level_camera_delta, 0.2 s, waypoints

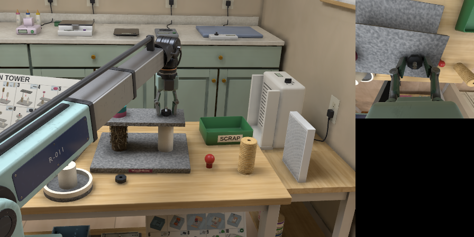R -25 508 1253, 0 100 0, 98 0 20, 45. Base. Camera 1405, 1 39 92, 100 -3 0

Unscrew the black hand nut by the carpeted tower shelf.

R500500500500500500460 B500500500
